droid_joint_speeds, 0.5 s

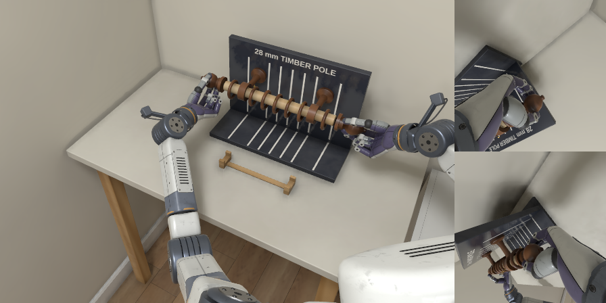R joints 75 11 -65 71 80 -50 136, 681 150 181, 14 99 -1, 40 -7 -91, 21, tips 14 30 124, 24 65 125, 6 66 125, -10 41 59, -21 39 54. L joints 37 29 24 70 64 -52 131, 730 545 179, 86 -12 50, -49 8 87, 34, tips 14 -23 124, 24 -72 125, 6 -72 125, -10 -40 59, -21 -40 53. Torso joints 636. Base. Camera -138 130 866, 65 28 -71, 38 -93 -2

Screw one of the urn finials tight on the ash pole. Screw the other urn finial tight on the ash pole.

[0.05, -0.08, 0.06, -0.23, 0.30, -0.23, 0.04, 0.93, -0.003, -0.027, 0.011, 0.001, 0.012, 0.005, 0.001, 0.011, 0.005, -0.002, 0.004, -0.005, -0.001, 0.003, -0.004, 0.04, -0.17, 0.21, -0.21, 0.52, 0.11, -0.73, 0.80, 0.000, 0.014, 0.004, 0.000, -0.007, 0.002, 0.001, -0.009, 0.002, -0.001, -0.003, -0.005, -0.001, -0.003, -0.004, 0.000, 0.000, 0.000, 0.000]
